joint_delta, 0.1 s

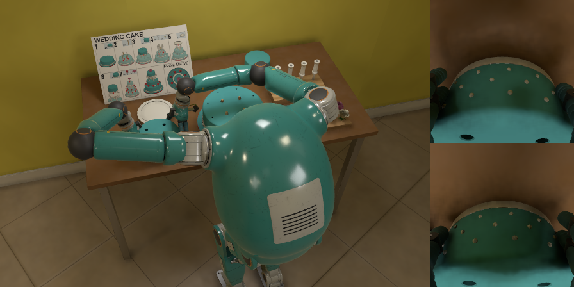R joints 105 13 -72 79 -100 74 75, 427 201 764, -6 29 -96, -98 -18 1, 122, tips 0 -70 146, 12 69 147, -12 70 147. L joints 74 104 -67 118 -74 55 31, 409 346 766, 1 -27 -96, 100 5 0, 122, tips 0 70 145, 12 -69 147, -12 -69 147. Torso joints 371. Base. Camera -763 486 2104, 61 -24 -76, -37 -93 0

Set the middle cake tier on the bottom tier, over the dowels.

R501493499492498497500499t500500500i500500500m500499500 L502494502501494502510499t500500500i500500500m500501500 B500500500
